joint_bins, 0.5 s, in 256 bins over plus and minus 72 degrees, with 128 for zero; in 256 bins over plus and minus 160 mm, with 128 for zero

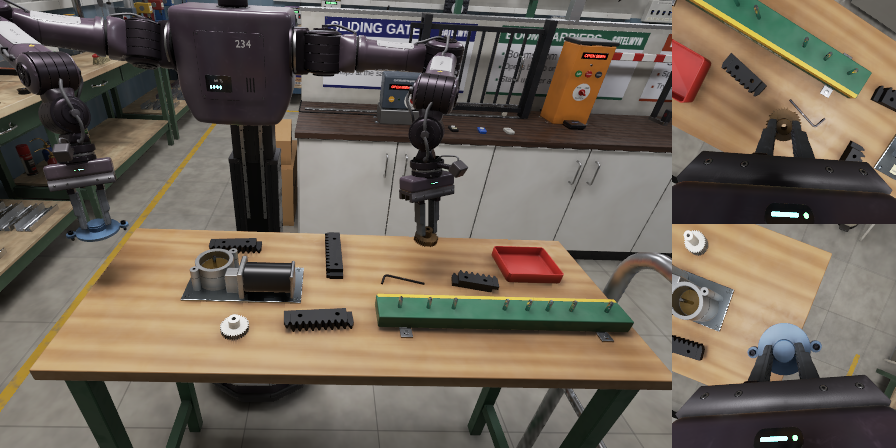R joints 114 64 -120 121 -62 -4 -61, 466 -229 142, 28 14 -95, 44 -90 0, 31. L joints 96 90 -99 110 -75 -12 -47, 433 464 125, 24 11 -96, 42 -91 0, 21. Torso joints 779. Base. Camera 1147 228 587, -84 4 -54, 2 100 5

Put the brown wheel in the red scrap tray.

128 128 128 128 128 128 128 0 120 135 130 99 139 129 118 0 128 128 128 128
